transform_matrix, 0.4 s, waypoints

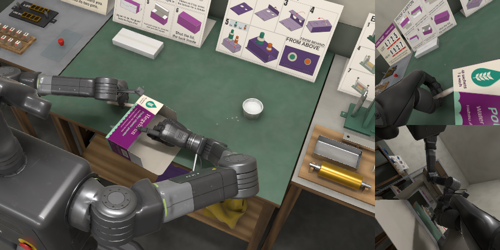R 439 -73 851, 19 82 -55, -25 58 78, 0, tips 32 78 95, 29 110 121, 5 40 64, -10 38 59, -22 37 54. L 516 93 842, 0 0 -100, -93 -37 0, 9, tips 14 -34 124, 23 -57 125, 6 -58 125, -10 -42 56, -22 -42 51. Base. Camera -232 -493 1976, 54 24 -81, 42 -91 1
right matrix: -0.951 -0.249 0.185 0.439 0.008 0.576 0.817 -0.073 -0.311 0.778 -0.546 0.851; gripper: 0.000; thumb: 0.032 0.078 0.095; index: 0.029 0.110 0.121; middle: 0.005 0.040 0.064; ring: -0.010 0.038 0.059; little: -0.022 0.037 0.054
left matrix: 0.371 -0.929 0.000 0.516 -0.929 -0.371 -0.002 0.093 0.002 0.001 -1.000 0.842; gripper: 0.009; thumb: 0.014 -0.034 0.124; index: 0.023 -0.057 0.125; middle: 0.006 -0.058 0.125; ring: -0.010 -0.042 0.056; little: -0.022 -0.042 0.051
base: 0.000 0.000 0.000

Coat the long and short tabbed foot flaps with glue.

right matrix: -0.949 -0.253 0.191 0.439 0.006 0.589 0.808 -0.074 -0.316 0.768 -0.557 0.846; thumb: 0.033 0.078 0.095; index: 0.028 0.096 0.125
left matrix: 0.372 -0.928 0.000 0.516 -0.928 -0.372 -0.002 0.093 0.002 0.000 -1.000 0.842; gripper: 0.000; thumb: 0.017 -0.044 0.121; index: 0.022 -0.053 0.124; middle: 0.005 -0.054 0.123; ring: -0.011 -0.042 0.057; little: -0.021 -0.041 0.051
